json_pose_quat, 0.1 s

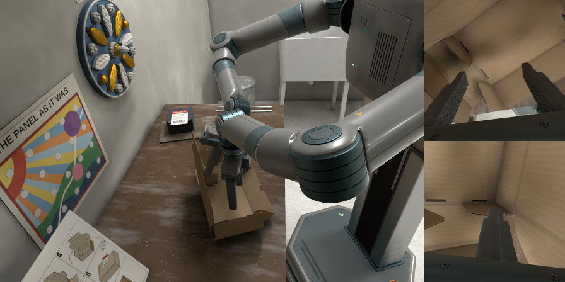R 605 -122 81, 46 -1 -89, 89 -2 46, 0. L 555 56 125, 1 0 -100, -46 -89 -1, 88. Base. Camera 709 668 820, -13 -78 -61, -97 24 -10
{"right": {"position": [0.605, -0.122, 0.081], "rotation": [0.170, 0.693, 0.680, 0.168], "gripper": 0.000}, "left": {"position": [0.555, 0.056, 0.125], "rotation": [0.002, -0.971, 0.238, -0.006], "gripper": 0.088}, "base": [0.000, 0.000, 0.000]}

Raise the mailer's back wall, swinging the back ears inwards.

{"right": {"position": [0.604, -0.122, 0.077], "rotation": [0.169, 0.693, 0.681, 0.165]}, "left": {"position": [0.541, 0.071, 0.125], "rotation": [0.004, -0.919, 0.395, -0.008]}}
